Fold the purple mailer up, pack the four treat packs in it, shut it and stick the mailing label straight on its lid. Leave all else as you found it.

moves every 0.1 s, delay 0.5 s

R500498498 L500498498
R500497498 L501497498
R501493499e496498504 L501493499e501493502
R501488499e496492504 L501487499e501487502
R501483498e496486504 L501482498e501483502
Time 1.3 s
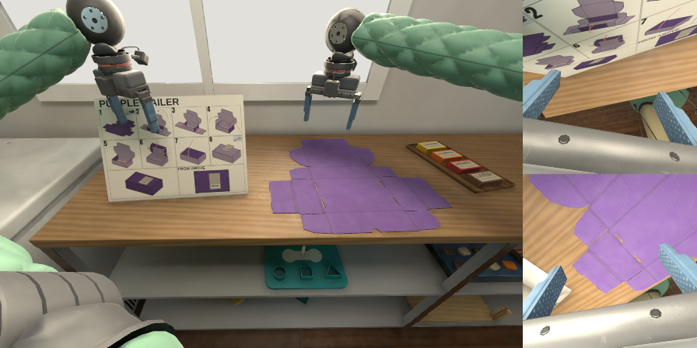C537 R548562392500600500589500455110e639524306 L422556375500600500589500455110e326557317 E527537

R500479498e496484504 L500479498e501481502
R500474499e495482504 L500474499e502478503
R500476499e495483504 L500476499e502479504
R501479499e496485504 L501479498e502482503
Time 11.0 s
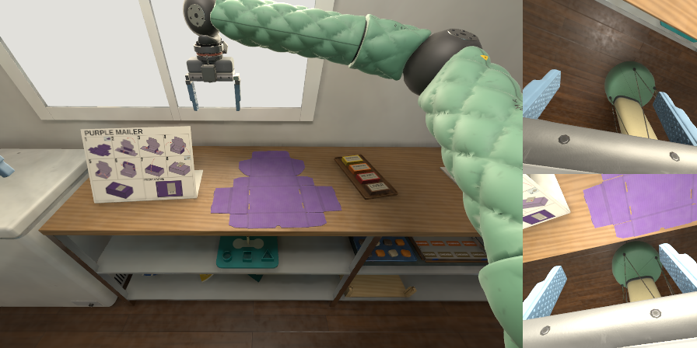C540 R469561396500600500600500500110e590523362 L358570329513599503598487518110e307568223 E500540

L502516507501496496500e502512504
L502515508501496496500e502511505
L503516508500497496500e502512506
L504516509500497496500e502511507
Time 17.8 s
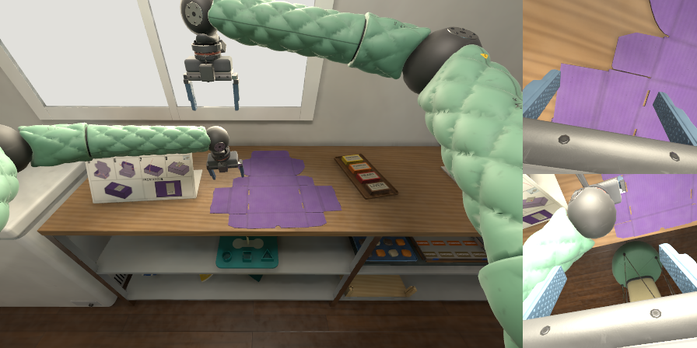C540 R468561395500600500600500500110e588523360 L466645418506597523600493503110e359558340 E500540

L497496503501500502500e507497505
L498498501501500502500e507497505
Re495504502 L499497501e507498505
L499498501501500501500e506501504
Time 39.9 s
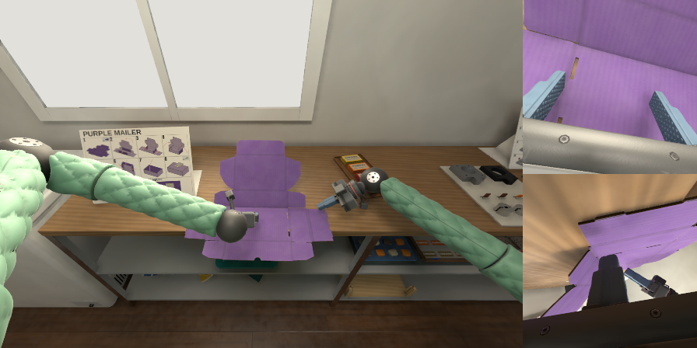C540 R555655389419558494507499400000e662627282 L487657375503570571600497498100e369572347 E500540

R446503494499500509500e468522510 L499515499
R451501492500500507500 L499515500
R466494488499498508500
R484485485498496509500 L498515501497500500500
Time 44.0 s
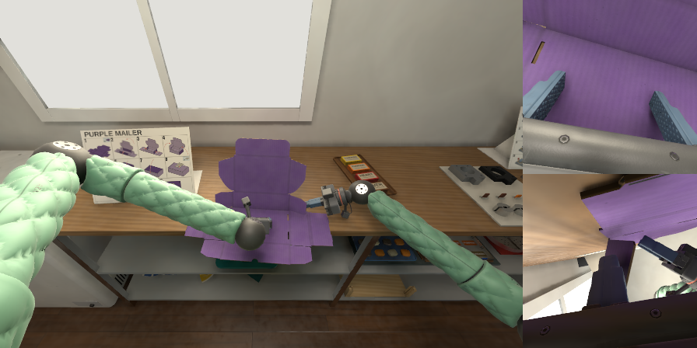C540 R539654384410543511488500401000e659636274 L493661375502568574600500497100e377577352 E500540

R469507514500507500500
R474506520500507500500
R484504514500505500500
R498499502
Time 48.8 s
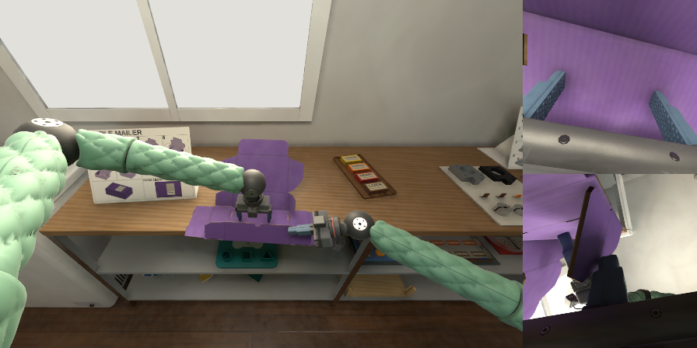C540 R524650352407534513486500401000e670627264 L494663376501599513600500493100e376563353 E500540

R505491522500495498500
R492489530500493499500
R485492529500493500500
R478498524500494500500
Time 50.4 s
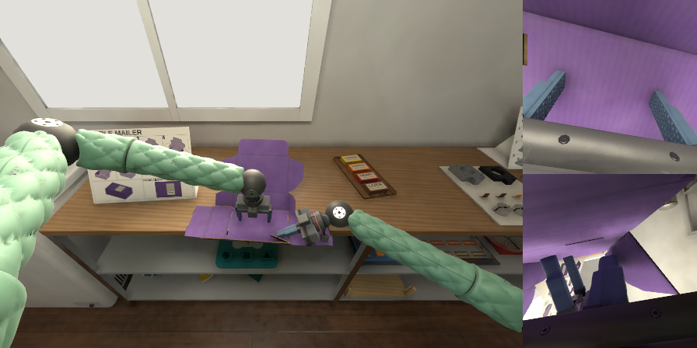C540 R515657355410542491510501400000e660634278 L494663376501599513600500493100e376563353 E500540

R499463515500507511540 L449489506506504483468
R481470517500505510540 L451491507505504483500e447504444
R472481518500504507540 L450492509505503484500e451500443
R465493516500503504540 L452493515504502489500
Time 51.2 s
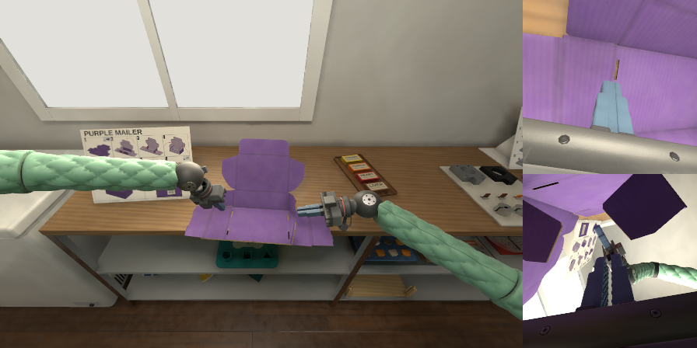C540 R528637366403523506494500400028e667629270 L460649381538590523592466482000e332559315 E500540

L502499498
hold
hold
R501500500 L501500499
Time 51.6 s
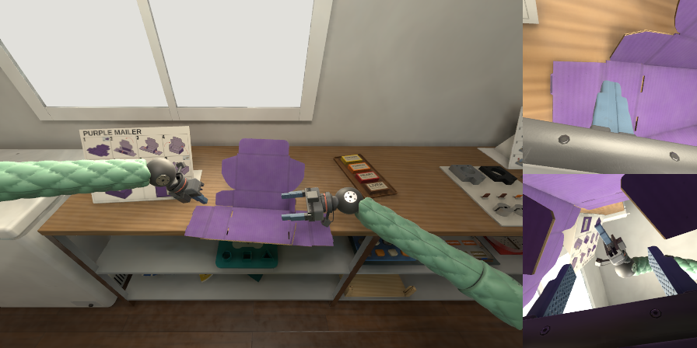C540 R518637370403522507493500400096e661634276 L447649386543587524590461481000e326559305 E500540

hold
R501500499 L501500499
hold
hold
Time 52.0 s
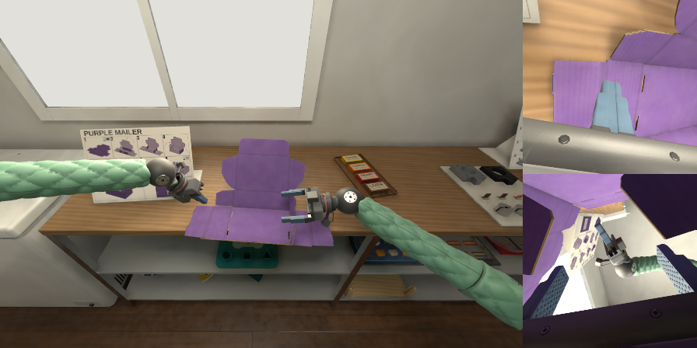C540 R518637370403521507493500400105e660634276 L447648386543587524590461481000e325559305 E500540

hold
R503506501502501500505
R505512502503501500500
R504514501
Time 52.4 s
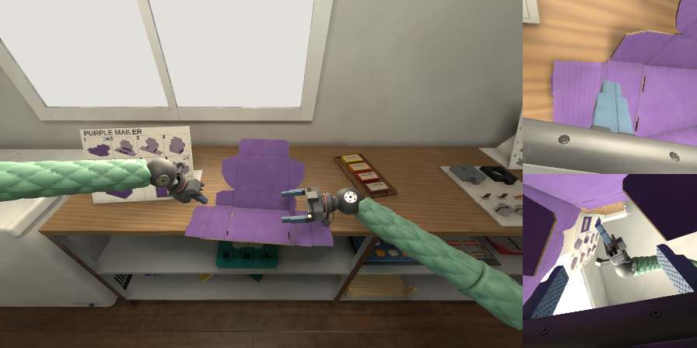C540 R518637370403521507493500400105e660634276 L447649386543587524590461481000e325559305 E500540

R501512500501500500490
R497507498
R493506497501500500479
R491506497
R491506497500500500487
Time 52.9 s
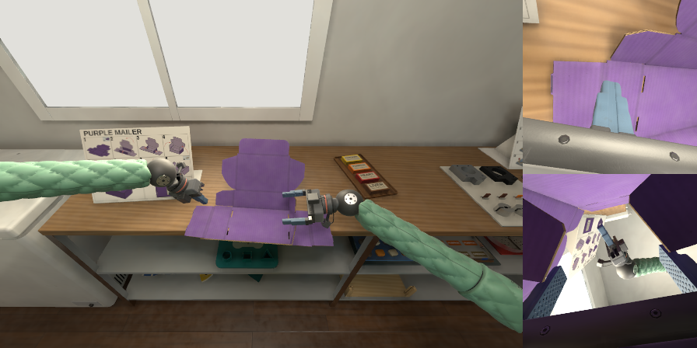C540 R519640370403521508492502400110e660636275 L447649386543587524590461481000e325559305 E500540

R491507497
R491507497500500500490
R491508497
R492507497499500500491
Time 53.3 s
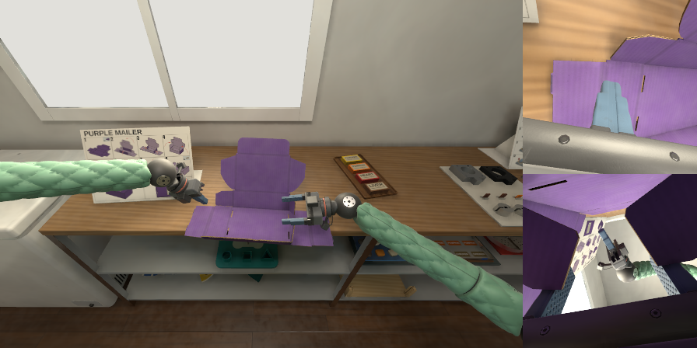C540 R518643371403521508492504400084e658638275 L447649387543587524590461481000e325560306 E500540

R493508497498500501500
R493507498498500501500
R496507498
hold
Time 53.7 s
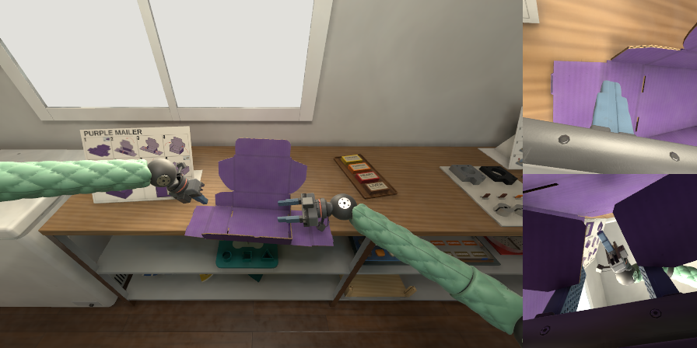C540 R514644370403521509492503400060e657639276 L447649387543587524590461481000e325560306 E500540

hold
L502500517502502496500
L503503534504503492500e509506513
L506506538505503490500
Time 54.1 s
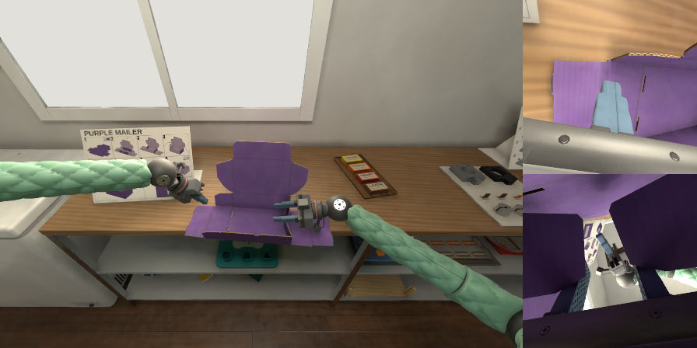C540 R511646370403521508492501400050e655640278 L447649387543587524590461481000e326560306 E500540

L512508532504504490500
L523511514502504490500
L530512495500503492500
L520506479501502495500e502508502
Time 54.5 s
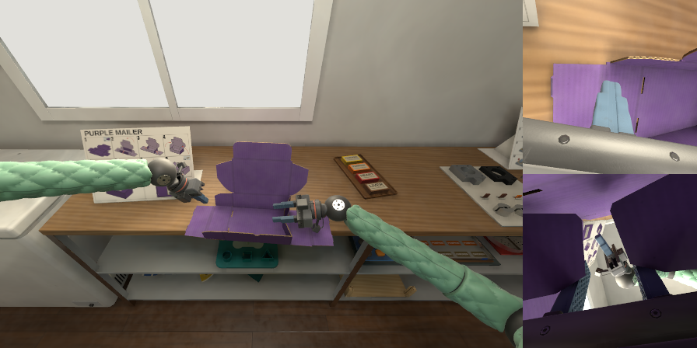C540 R511646370403522508492502400050e655640278 L448649390545586525589459479000e326560307 E500540

L505496469503500498500
L505494465504499502500
L514493467505498504500
L523494475505497505500
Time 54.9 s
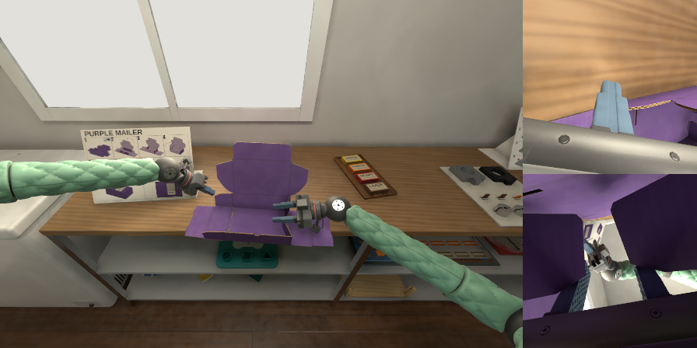C540 R511646370403522508492502400050e655640277 L453654402559577525581448472000e331566312 E500540

L530495482506497507500
L533496491506497508500
L535497498507496508500
L533499509507495506500e528515531
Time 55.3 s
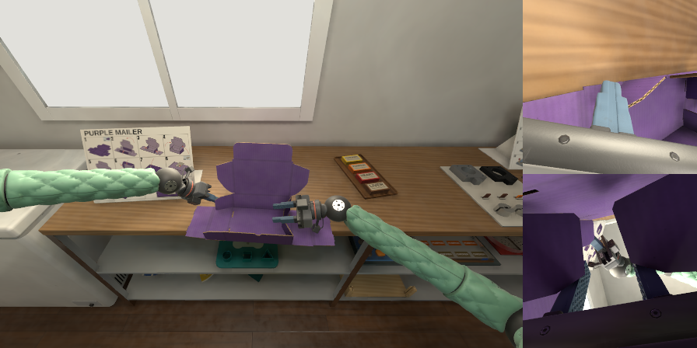C540 R511646370403522508492502400050e655640278 L459654390561574528579447469000e328567309 E500540

L528501516506496505500e530512531
L517500512e519508519
L503499501500500501500e505502505
L482498488495500500500e488492489
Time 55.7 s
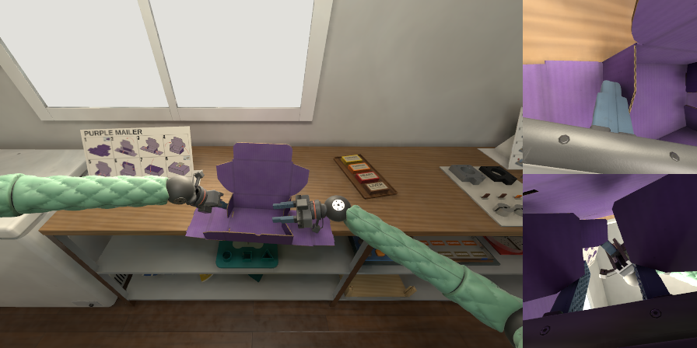C540 R511646370403521508492501400050e655640278 L470652383553577536585456469000e332571314 E500540

L465499476491501499500e476483476
L458499471489501499500e471480469
L458499471488501499500e473481468
L457500472486501499500e474481467
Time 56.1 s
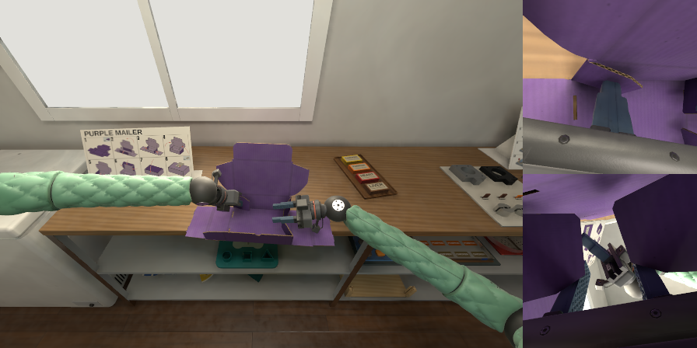C540 R510646370403521508492502400050e654640277 L481653388545577545589465471000e341576323 E500540

L456500474484501499500e479484469
L455500474482501499500e479485468
L459500472483501499500
L470501464488500500500
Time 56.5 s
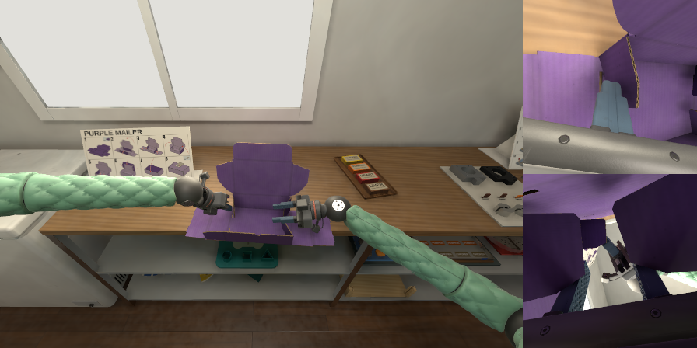C540 R511646370403522508492502400050e655640277 L469653380546581536589462474000e332571314 E500540

L485502457494500500500
L500502456
L514503461e498502495
L531503479e510504522
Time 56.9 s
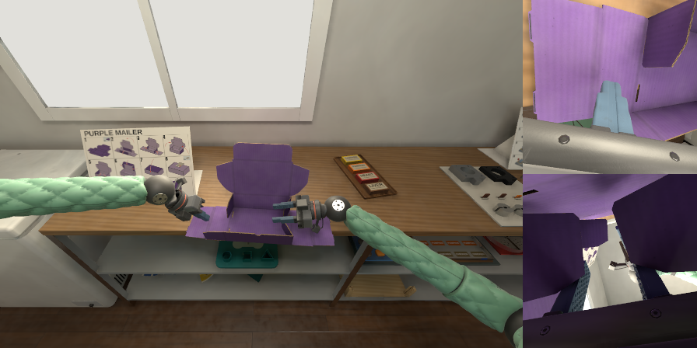C540 R511646370403521508492501400050e655640278 L449653369547587516588455483000e322563299 E500540

L540503500e520506542
L528500518
L510495529
L507494530
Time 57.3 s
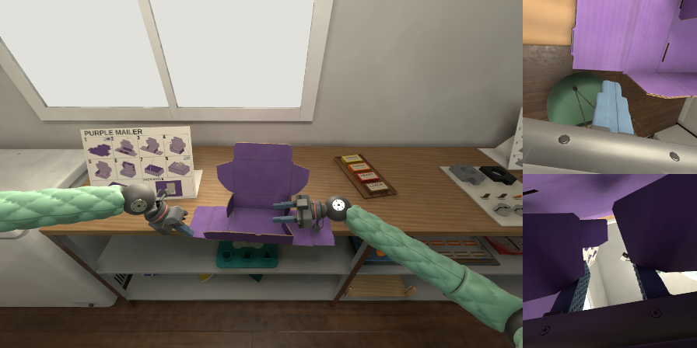C540 R511646370403522508492501400050e655640278 L442654350548588506587453488000e315563285 E500540

L516494527
L525494522
L532495515e524501535
L535497505e523503532
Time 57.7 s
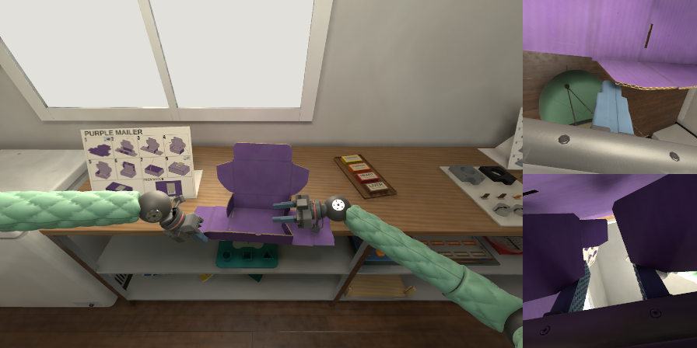C540 R511646370403521508492502400050e655640278 L454655352548588506588453488000e321564299 E500540

L535498497e523505529
L532500486
L526501480
L515501485
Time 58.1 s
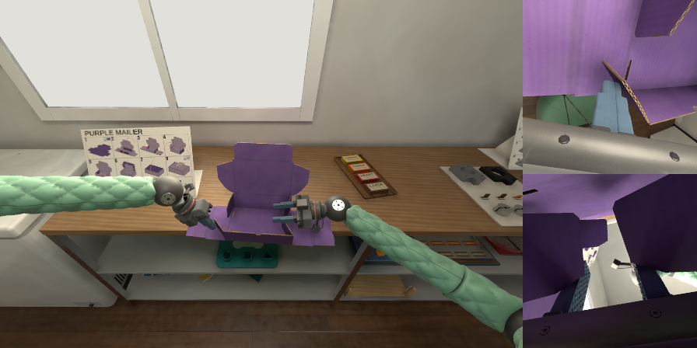C540 R511646370403522508492502400050e655640278 L462654363548588505588453488000e330564311 E500540

L502499496
L483497509502501497500
L468496519505501494500e476496471
L459495524507501492500e474495465
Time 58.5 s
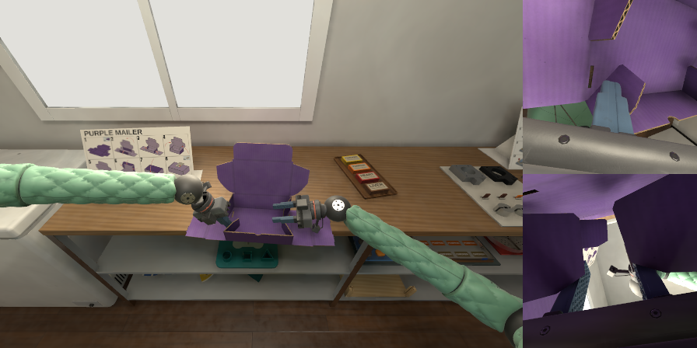C540 R511646370403521508492502400050e655640277 L475654361548588506588453488000e335566319 E500540

L459496521506500492500
L459500502500496491500
L461505482494491490500
L462507473492489489500
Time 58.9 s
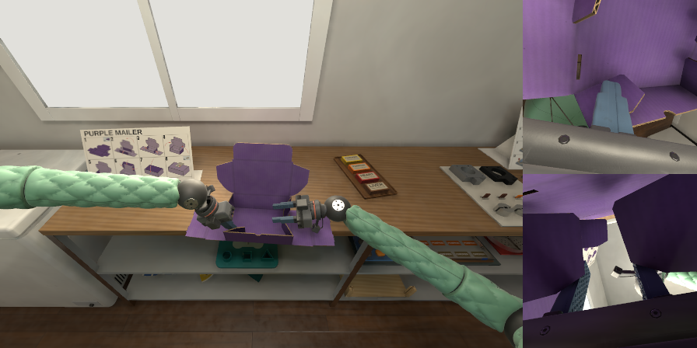C540 R510646370403521508492502400050e654640277 L475654359549587507587452487000e334567318 E500540

L462507471492489489500
L461508471492489489500
L465507474492490490500
L478504484495494494500
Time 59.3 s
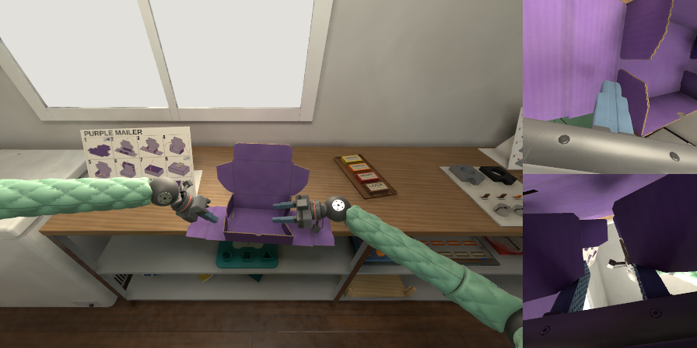C540 R511646370403521508492502400050e655640277 L455653365561578512579440488000e319567294 E500540

hold
hold
L502499500500500500500
hold
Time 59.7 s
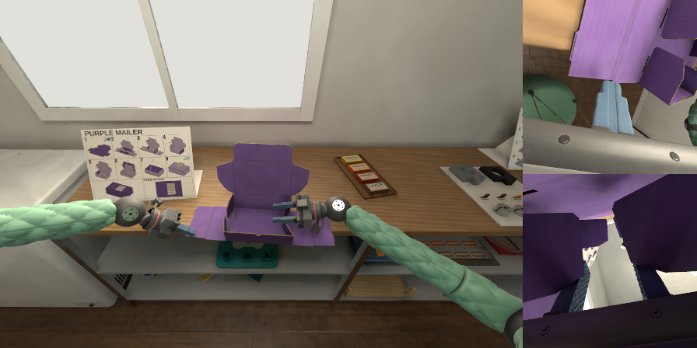C540 R511646370403521508492501400050e655640278 L438657354571569514569428508000e310567270 E500540

hold
hold
hold
hold
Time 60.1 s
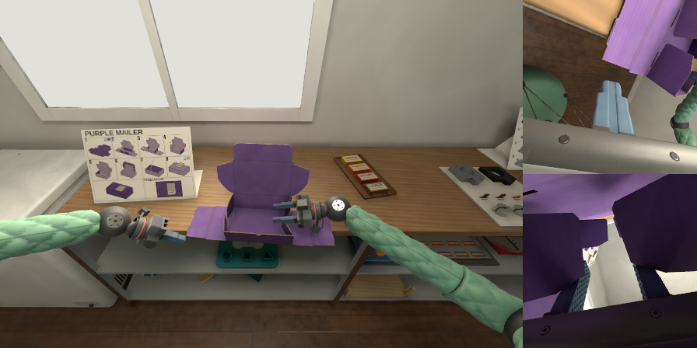C540 R511646370403521508492501400050e655641278 L435658352573567515566426513000e310567268 E500540

L502498499
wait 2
L501498500
Le502499506
hold
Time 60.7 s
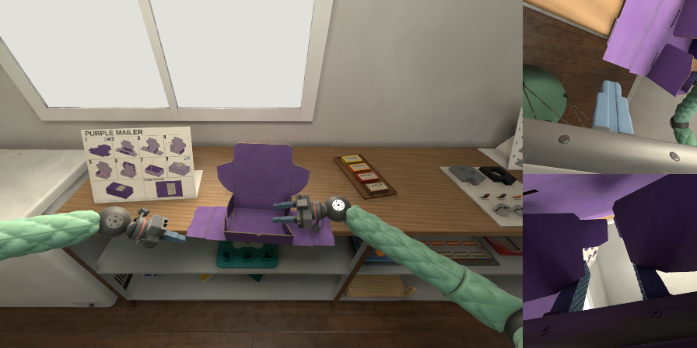C540 R511646370403522508492502400050e655640278 L434658351573567515565425513000e309567267 E500540

hold
L502515496500499500500
L502531494500497500500
L503535498499496501500
L503531506499497501500
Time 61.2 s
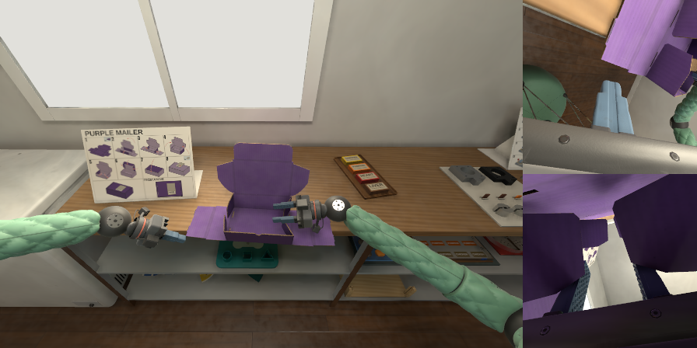C540 R511646370403522508492502400050e655640278 L435658351573567515565425513000e310566268 E500540

L504517520e509509525
L505501529e508505524
L504481521e504495514
L502467507500500501513e499488501
